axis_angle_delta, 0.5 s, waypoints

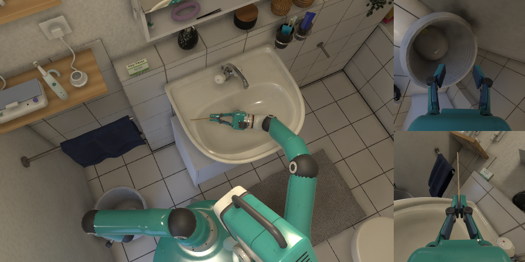R 499 230 936, -22 97 -3, 78 20 59, 1. L -23 561 431, 14 53 -84, 21 81 54, 60. Camera -1 115 2135, 33 12 -94, 35 -94 0

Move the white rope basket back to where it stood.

done
